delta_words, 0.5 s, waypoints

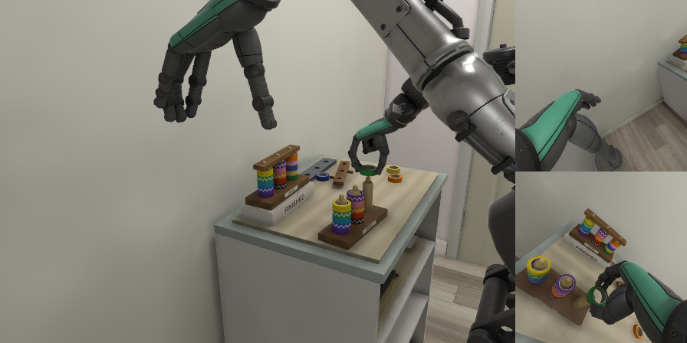R 258 382 988, 0 100 0, -80 0 60, 34, tips 15 20 124, 24 69 125, 6 69 125, -10 42 56, -22 42 51. L -43 110 478, 0 100 0, 83 0 -55, 96, tips 15 12 123, 21 -106 124, 4 -106 125, -13 -107 122, -28 -104 102. Base. Camera 532, -2 36 93, 100 5 0

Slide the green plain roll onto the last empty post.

R down 83 near 2 close 15t501520496i499491498m500490496r500500500l500500500 L right 0 B500500500
